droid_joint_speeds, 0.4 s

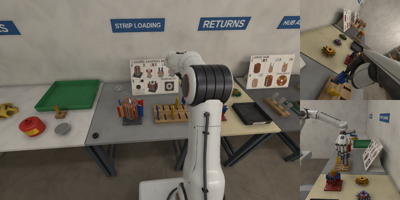R joints 3 29 85 -64 85 80, 669 -170 178, 0 0 -100, -6 -100 0, 0, tips 21 57 176, 34 79 179, 9 76 177, -14 57 87, -30 57 78. Torso joints 505. Base. Camera 24 149 756, 72 -6 -69, -9 -100 0

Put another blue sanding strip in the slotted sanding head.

[0.01, -0.36, 0.24, 0.11, -0.44, -0.46, 1.00, 0.000, 0.000, 0.000, 0.000, 0.000, 0.000, 0.000, 0.000, 0.000, 0.001, 0.004, -0.012, -0.001, 0.004, -0.011, 0.000, 0.000, 0.000, 0.000]
